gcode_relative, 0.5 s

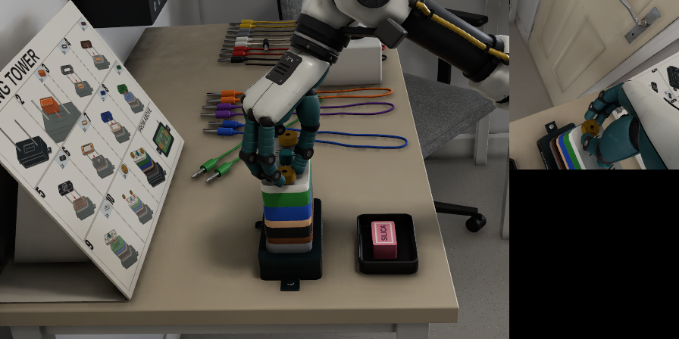R 572 -246 1000, 0 0 -100, 86 50 0, 18, tips 16 33 123, 24 65 125, 6 66 125, -10 40 60, -21 40 54. Base. Camera 599 523 1441, 1 -87 -50, -100 3 -8

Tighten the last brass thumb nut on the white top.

G91 G1 X0.1 Y1.3 Z0.1 A0.0 B0.1 C-57.0 S2.8
M100 (thumb) -0.4 -5.6 1.9
M100 (index) 0.1 1.8 0.3
M100 (middle) 0.4 2.2 0.9
M100 (ring) 0.2 1.1 -2.1
M100 (little) -0.5 1.1 -2.3
